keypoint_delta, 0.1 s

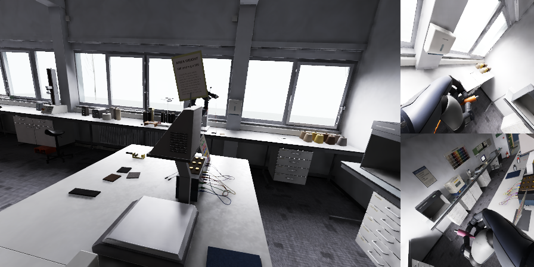R 151 90 2154, 89 38 25, 23 10 -97, 2, tips 18 34 106, 19 57 108, 7 44 64, -10 43 57, -22 41 52. L 314 89 2881, 71 38 -60, -61 -10 -79, 2, tips 18 -34 106, 19 -57 108, 7 -45 63, -10 -43 56, -22 -42 51. Base. Camera 761, 2 25 97, 100 -7 0

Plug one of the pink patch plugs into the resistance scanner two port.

R496499501502500496500499505t500504498i500496497m500500500r500500499l500500500 L497499501502501504497500497t500496498i501505497m500500500r500500500l500500500 B511500497
